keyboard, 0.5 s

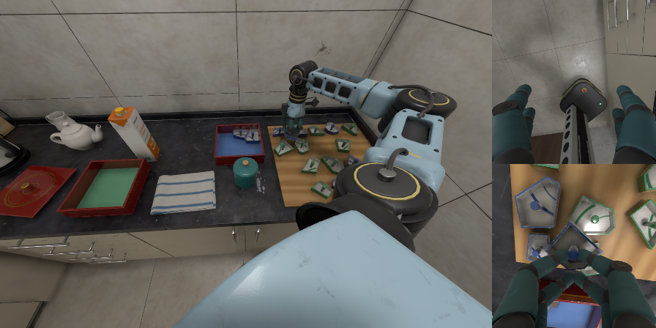R 184 452 545, 1 100 -1, 24 -1 -97, 8, tips 19 -13 130, 19 12 130, -19 6 128, -19 -6 128. L -463 360 -155, 0 100 0, 14 0 99, 112, tips 19 66 131, 19 -66 131, -19 -66 131, -19 66 131. Base. Head -40 52. Camera 1300, 0 78 62, 100 0 0

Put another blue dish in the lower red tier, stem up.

R> a106 r2 w7 q51 x8
